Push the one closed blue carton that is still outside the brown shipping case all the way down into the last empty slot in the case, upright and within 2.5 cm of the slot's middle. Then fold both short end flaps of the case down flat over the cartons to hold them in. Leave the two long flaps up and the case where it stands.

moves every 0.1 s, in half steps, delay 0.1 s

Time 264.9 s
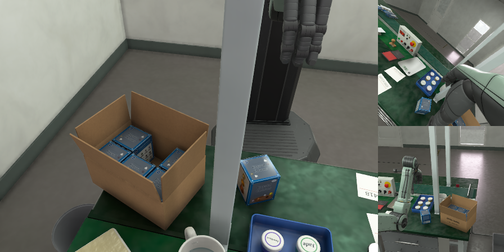C541 R551561376500600500493500400115t519487648i527625649m505626650r484626645e569572453

hold
R500504500
R500516500e500516500
R500530500e499530498
R500542500e500542500
R500550500e501546504
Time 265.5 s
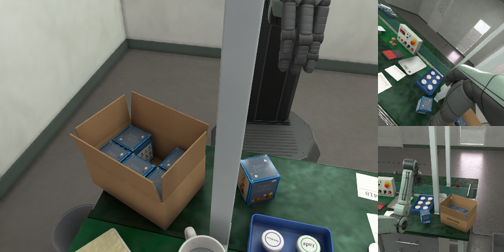C541 R551567376500600500493500400115t519487648i527625649m505626650r484626645e569578454

R500550500e501546504
R500544500e501544502
R500540500e500540500
R500538500e500538500
R500536500e499536498
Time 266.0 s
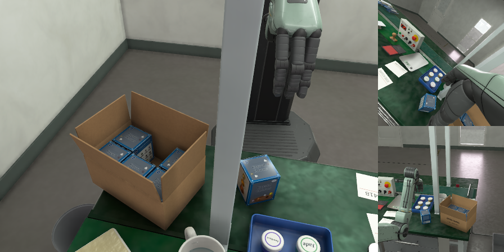C541 R551580376500600500493500400115t519487648i527625649m505626650r484626645e569591454

R500536500e499538498
R500538500e500540500
R500538500e500538500
R500532500e499534496
R500520500e498526494
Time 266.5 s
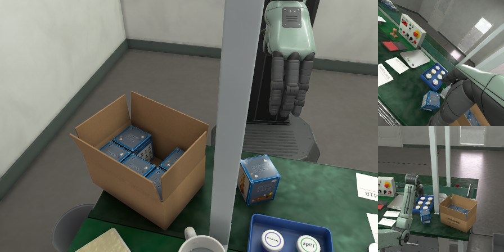C541 R551590376500600500493500400115t519487648i527625649m505626650r484626645e569601454

hold
hold
hold
hold
hold
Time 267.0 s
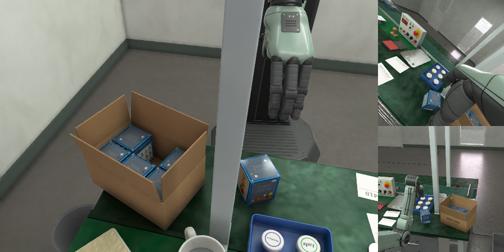C541 R551591376500600500493500400115t519487648i527625649m505626650r484626645e569602453

R499504496499506498500t500502501i500497501m500497500r500497500
R497508492499512498500t500506501i500494501m500494500r500494500
R493512487501518496500t500509501i500491501m500491500r500491500
R490516483500526494500i500491500m500490500r500490500
R488520479498530494500t500505500i500497499m500495500r500495500
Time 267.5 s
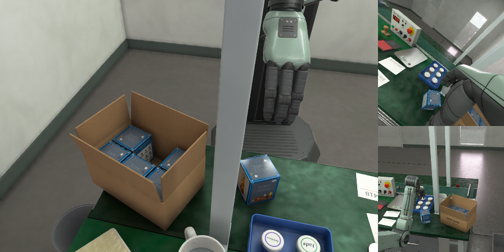C541 R550593373504600499479500402100t520496649i527615650m505616650r484616645e570603453

R490522478498532494500t500504500i500497500m500495500r500495500
R490522478496532495500t500504500i500497500
R488522479496532495500t500504500m500499500
R488524479495534493500t500513501i500493500m500496500
R488522479495534493500t500501500i500501500m500499500
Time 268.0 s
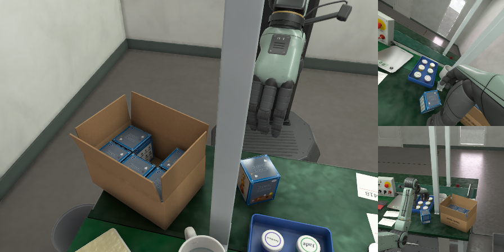C541 R547599367509599495449500414087t520504649i527609650m505611650r484612645e574605454

R490522478496532495500i500501500
R490522478494532496500
R488522479494534496500
R488522479494534496500
R490522478494532496500
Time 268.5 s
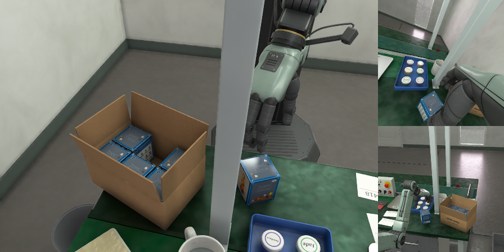C541 R544606360512598487425500434089t519502649i527610650m505611650r484612645e577606453

R491522480494532496500
R489520481493532498500
R491524480493532498500
R493534481493532498500
R493540486496528499500
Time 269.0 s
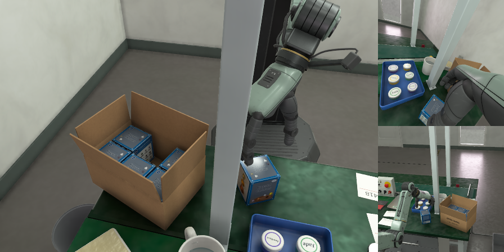C541 R541613354510597477408500461089t519502649i527610650m505611650r484612645e581606452

R497542492497520499500
R501536497498512501500
R500520500500506500500
R500506500500502500500
hold
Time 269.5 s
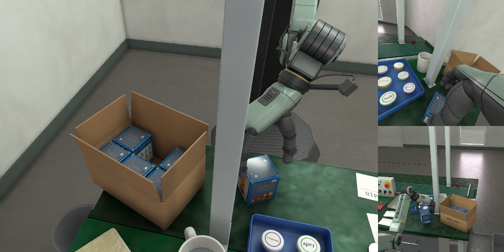C541 R540620353508597475404500471089t519502649i527610650m505611650r484612645e583607453

hold
hold
R501508502t500503500i500498500m500496500r500497500
R501520502t500504500i500496500m500495500r500495500
R501530502t500504500i500496500m500495500r500495500
R500534500t500504500i500496500m500495500r500495500
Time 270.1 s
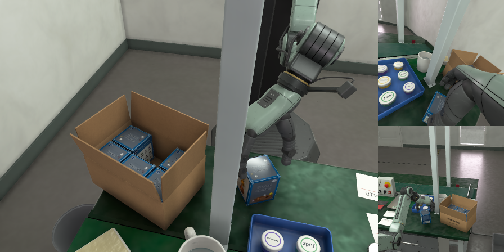C541 R540623353508597475404500471083t520505649i527607650m505607650r484608645e583609455

R500530500t500504500i500496500m500495500r500495500
R500522500t500504500i500496500m500495500r500495500
R500510500t500504500i500496500m500495500r500495500
Rt500504500i500496500m500495500r500495500
R500500500t500504500i500496500m500495500r500495500
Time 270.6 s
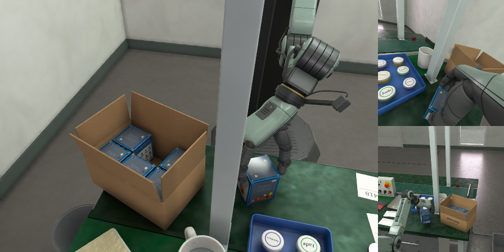C541 R540629353508597475404500471070t520511649i527601650m505599650r484600645e583611456

Rt500499500i500495500m500495500r500495500
Ri500495500m500501500r500495500
Rt500501500i500500499m500499500
Rt500507500i500500499r500499500
Rt500511500i500498500m500497500
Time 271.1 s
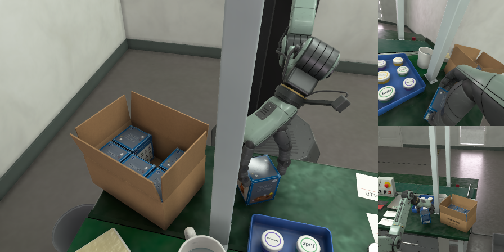C541 R540629353507597475404500471068t520510649i527597650m505597650r484594645e583611456

Rt500512499i500495500m500497499
hold
Rt500511499i500493500m500495499
hold
R500496500
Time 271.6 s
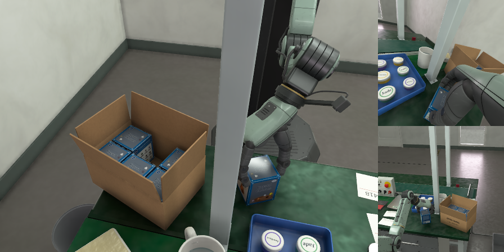C541 R540629353508597475404500471065t520513649i527597650m505597650r484595646e583611456

R501482502
R501464502
R499436503500504500500
R498414507500510500500
R499400509500514500500
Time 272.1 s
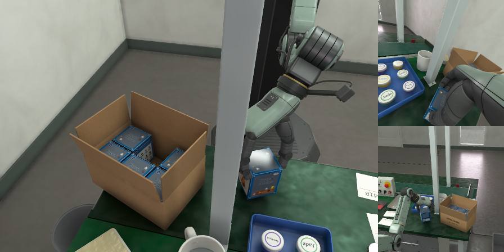C541 R540621354507597475404500472065t520512649i527597650m505596650r484595646e583608454

R500396511502518499500
R495396510502522499500
R488398513500524500500
R468406518500526500500
R446418521502528499500
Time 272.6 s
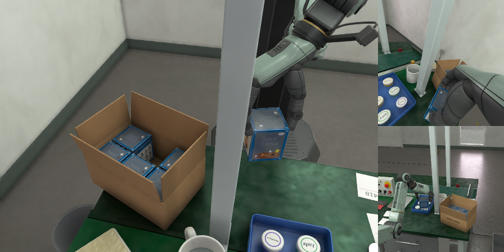C541 R538590357502596473400500493065t520512649i527597650m505596650r484595646e581591441

R425442527502528499500
R408464529500526500500
R402484529500524500500
R399494527501522502500
R398498524501522502500
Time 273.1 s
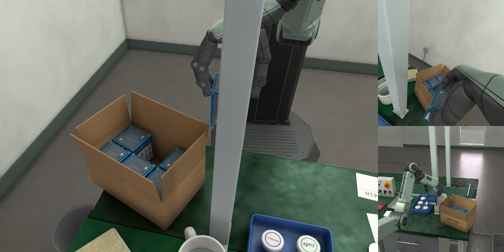C541 R514579365496597474402501518065t520512649i527597650m505596650r484595646e568580439

R399498519500526500500t499511499
R398500517500528500500
R400504512501528502500
R413518506499526503500
R432534501499524503500
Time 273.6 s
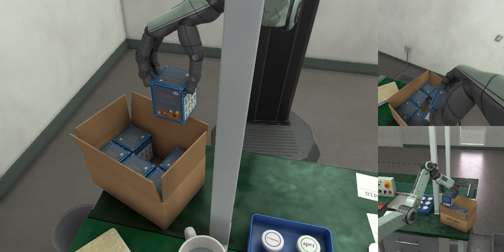C541 R486580369490597477409501542065t519512648i527597650m505596650r484595646e555567440

R457556494501518502500
R480570490501514502500
R493564492499510503500
R501544496
R504522499
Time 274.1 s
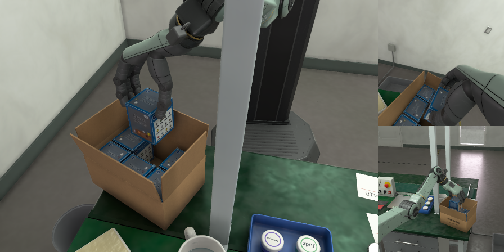C541 R477595368486597479416500554065t519512648i527597650m505596650r484595646e554564440

R502506499500500500500
hold
hold
hold
R500514500
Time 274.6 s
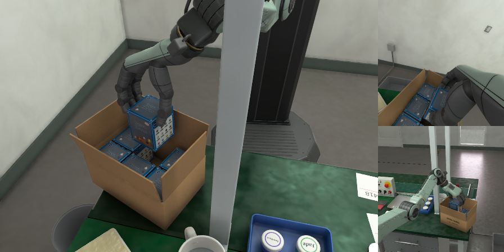C541 R477597368486597479416500554065t519512648i527597650m505596650r484595646e554564440

R498528501
R498536501
R500538500
R500536500
R500534500
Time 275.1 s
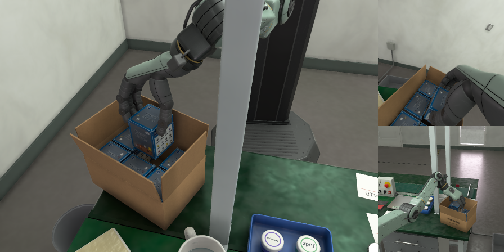C541 R477605368486597479416500554065t519512648i527597650m505596650r484595646e554568441

R500538500
R500542500
R500544500
R500544500
R501536502500498500500
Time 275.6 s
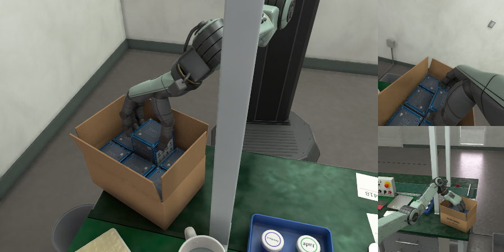C541 R477617368486597479416500554065t519512648i527597650m505596650r484595646e555572442

R500524500
R500512500
hold
hold
hold
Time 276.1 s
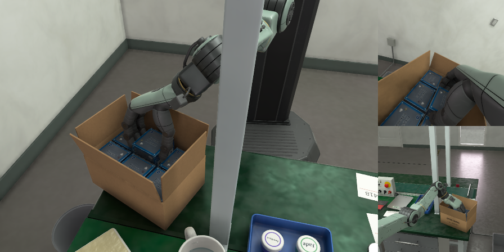C541 R477621368486597478416500554066t519511648i527597650m505597650r484595646e555573443

Rt500506500i500497500m500498500r500499500
Rt500501500i500499500m500499500r500499500
Rt500499500i500501500m500501500r500501500
hold
Rt500499500i500501500m500502500r500502500
Ri500502500r500502500
Rt500495500i500506500m500505500r500505500
Rt500496500m500506500r500508500
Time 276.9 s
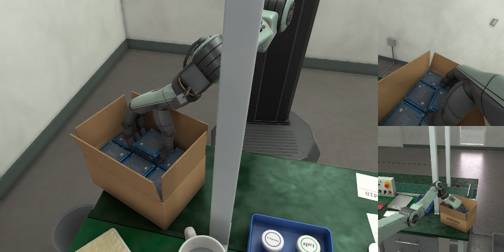C541 R477621368486597478416500554072t519509648i527601650m505599650r484599646e555573443

Rt500499500
hold
R500492500
R500480500
R504472499500498500500
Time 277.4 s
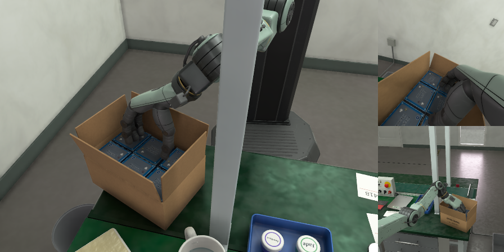C541 R477619368486597478416500554077t519507648i527604650m505604650r484605646e555573443

R508474499502494499500
R512484498504488499500
R517494494505480496500
R524502491505474496500
R527502492506472498500
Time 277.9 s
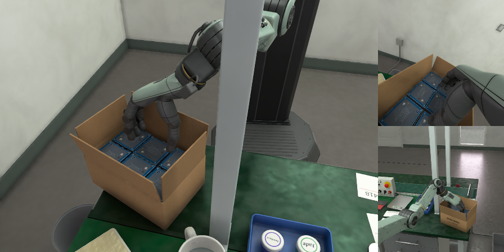C541 R481616367491598480409500541077t519507648i527604650m505604650r484605646e556578444

R527504492506472498500
R523502492506478498500
R515510495504484499500
R508524497502490499500
R504532499
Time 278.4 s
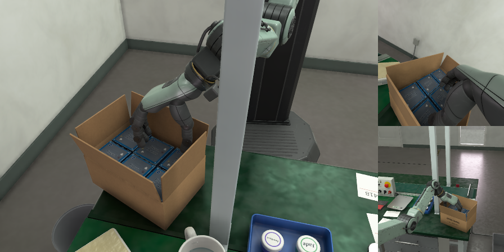C541 R486619365496598483403500523077t519507648i527604650m505604650r484605646e559585446

R502528499
R500520500
hold
hold
hold
R499490496499494498500t500499500i500501500m500502500r500501500
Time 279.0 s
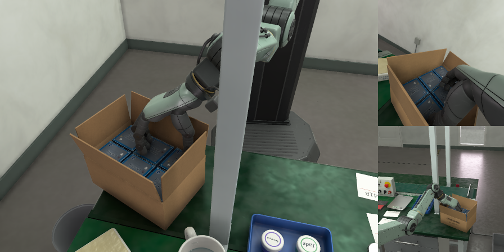C541 R486623365495598483403499523077t519507648i527604650m505604650r484605646e559586447

R495472493497486499500t500496500i500505500m500506500r500504500
R492448488496478499500t500492500i500508500m500509500r500508500
R490432484494472500500t500490500i500510500m500510500r500510500
R487424481494468500500t500489500i500510500m500510500r500511500
R491428480494468500500t500490500i500510500m500510500r500510500
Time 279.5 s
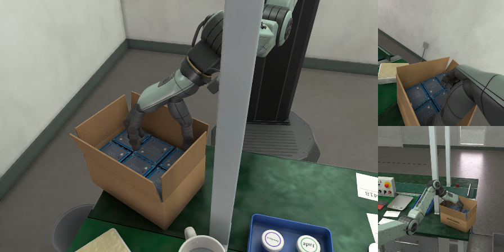C541 R485611362499598479400500504097t519498649i527614650m505615650r484615646e555584447

R506440475494474500500t500491499i500509499m500510500r500509500
R522460471496482499500r500506500
R540482464
R550504463
R537534474500500500500
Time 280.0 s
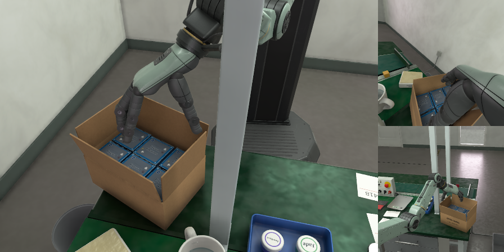C541 R490599354503597476401500486115t519488648i527625649m505626650r484626646e557580444

R512552492
R486546509
R468528522
R453518534
R443516542
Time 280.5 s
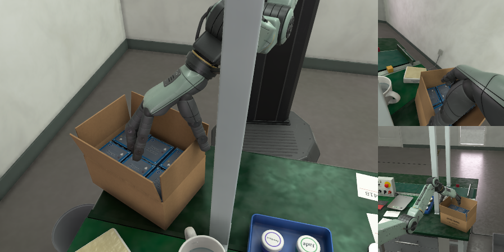C541 R489610355503597476401500486115t519487648i527625649m505626650r484626646e556585448

R448526538
R458538530
R471540519
R483536510
R492530507
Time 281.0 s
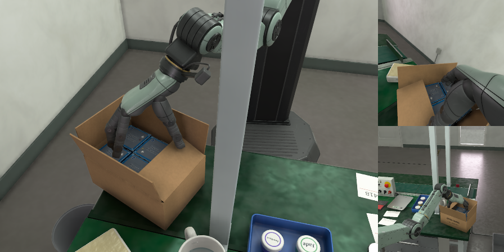C541 R477618363504597476401500486115t519487648i527625649m505626650r484626646e551589453

R496518506
R495492504504500501500
R492466503509500501500
R487438507514502503500
R483422510520502503500
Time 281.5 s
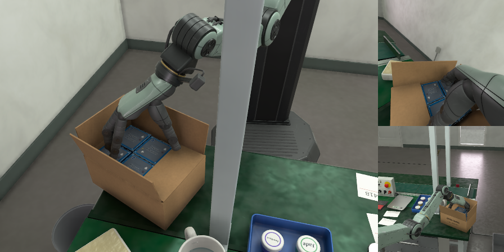C541 R475617364503598481401500486115t519487648i527625649m505626650r484626646e549584451

R478416514522502503500
R469424520520502501500
R452452532511500502500
R437478544505500502500
R435500544
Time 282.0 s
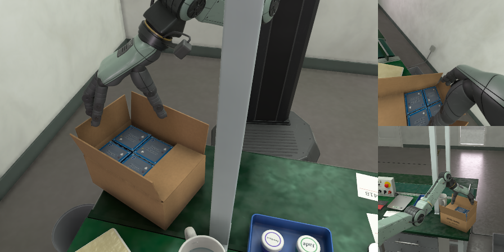C541 R465599372500600496401500488115t519487648i527625649m505626650r484626646e542568449

R442510540
R464532525500500500500
R490550508
R512546492
R529530479
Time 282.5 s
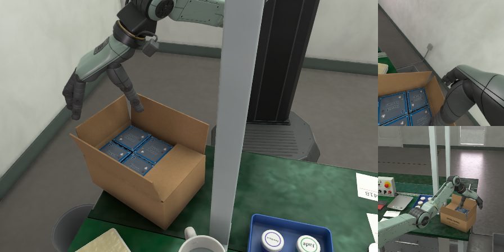C541 R456607379501600497401500488115t519487648i527625649m505626650r484626646e539571452

R546516469
R557512463
R556520461
R546534469
R532540478
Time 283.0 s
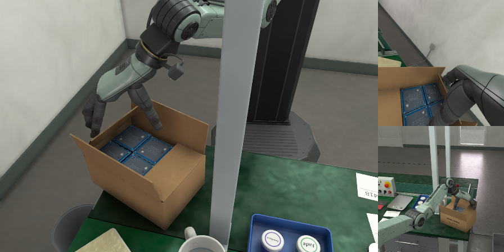C541 R468612369500600496401500488115t519487648i527625649m505626650r484626646e547574448

R521538486
R510528492
R505520496
R504510499
hold
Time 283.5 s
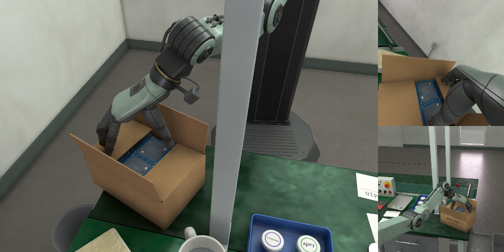C541 R472621367500600497401500488115t519487648i527625649m505626650r484626646e549577448

hold
hold
R501486502
R501470504
R505446507
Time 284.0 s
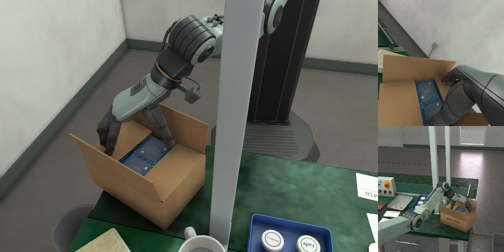C541 R473618367500600496401500488115t519487648i527625649m505626650r484626646e549576448

R507428508
R508414510
R508408510
R508412510
R508422510
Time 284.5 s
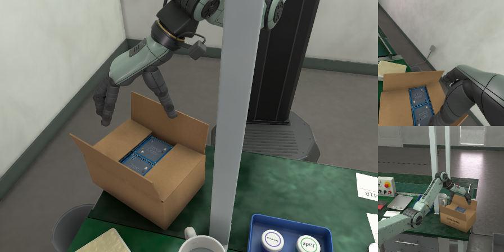C541 R475595369500600496401500488115t519487648i527625649m505626650r484626646e548571446

R505440507
R501462504
R501482502
hold
hold
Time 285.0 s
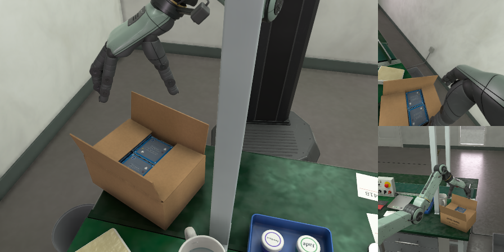C541 R475586371500600496401500488115t519487648i527625649m505626650r484626646e547567445

hold
hold
hold
hold
hold
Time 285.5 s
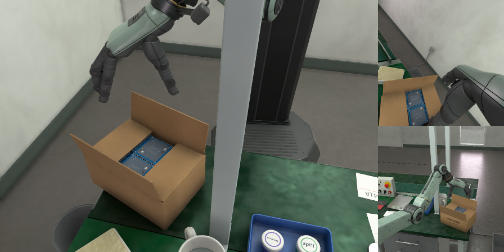C541 R475586371500600496401500488115t519487648i527625649m505626650r484626646e547567445

hold
hold
hold
hold
hold
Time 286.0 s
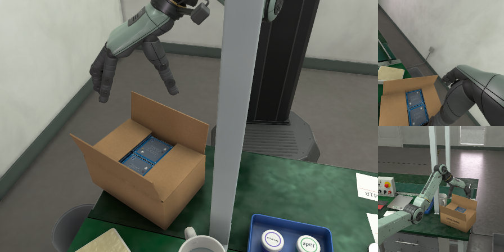C541 R475586370500600496401500488115t519487648i527625649m505626650r484626646e547567445

done
